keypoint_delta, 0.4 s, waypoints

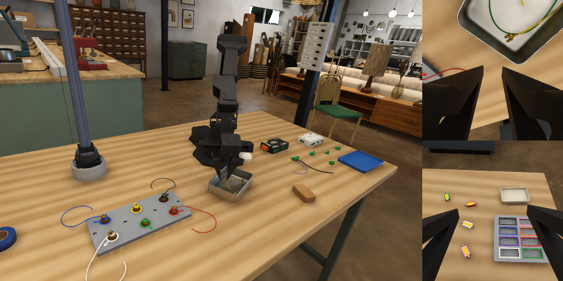R -630 274 177, 49 56 -67, -77 -8 -63, 66. L 69 384 570, 4 98 -21, 100 -3 6, 18. Camera 470, 4 43 90, 100 -8 0

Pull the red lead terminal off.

R500499500499501500499501500 L465495484500503521509492469
